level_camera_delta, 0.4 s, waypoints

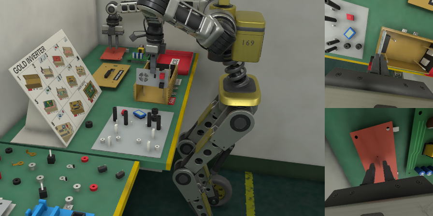R -244 659 1890, 0 100 0, 100 0 -9, 23. L -20 566 1357, -3 100 1, 17 0 99, 1. Base. Camera 710, 2 48 88, 100 -3 0

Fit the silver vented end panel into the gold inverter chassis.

R500500500500500500500 L498507500500500497499 B500500500
